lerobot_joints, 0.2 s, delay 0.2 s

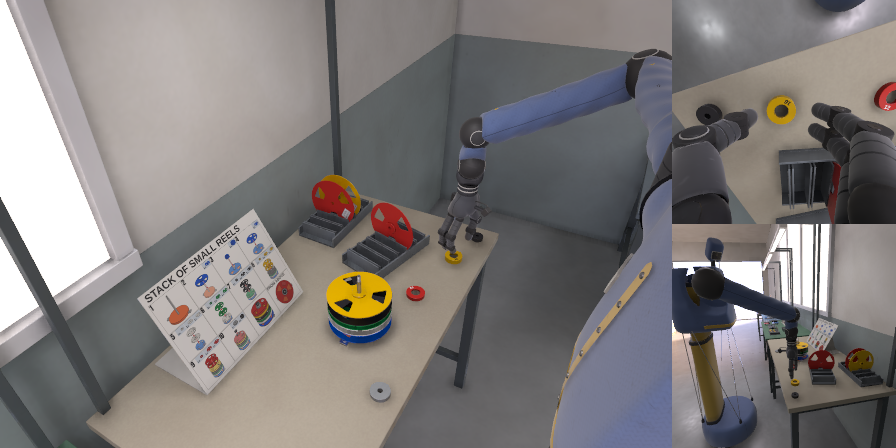R joints 92 81 -116 109 -66 -6 46, 553 -612 86, 2 4 -100, 35 94 4, 70, tips 0 -47 177, 15 46 178, -15 45 178. Torso joints 839. Base. Camera 208 611 1040, 45 -68 -58, -85 -52 -4
{"j1.pos": 92.4, "j2.pos": 81.5, "j3.pos": -115.7, "j4.pos": 109.1, "j5.pos": -66.0, "j6.pos": -5.9, "j7.pos": 46.2, "grip.pos": 46, "thumb_x.pos": 0.0, "thumb_y.pos": -46.7, "thumb_z.pos": 176.9, "index_x.pos": 15.2, "index_y.pos": 45.6, "index_z.pos": 177.9, "middle_x.pos": -15.2, "middle_y.pos": 45.4, "middle_z.pos": 177.9, "t1.pos": 839.1, "forward.pos": 0.0, "left.pos": 0.0, "turn_left.pos": 0.0}

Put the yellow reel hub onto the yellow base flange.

{"j1.pos": 92.3, "j2.pos": 80.9, "j3.pos": -115.8, "j4.pos": 109.0, "j5.pos": -67.0, "j6.pos": -6.8, "j7.pos": 46.7, "grip.pos": 46, "thumb_x.pos": 0.0, "thumb_y.pos": -46.7, "thumb_z.pos": 176.9, "index_x.pos": 15.2, "index_y.pos": 45.8, "index_z.pos": 177.9, "middle_x.pos": -15.2, "middle_y.pos": 45.2, "middle_z.pos": 177.8, "t1.pos": 839.1, "forward.pos": 0.0, "left.pos": 0.0, "turn_left.pos": 0.0}
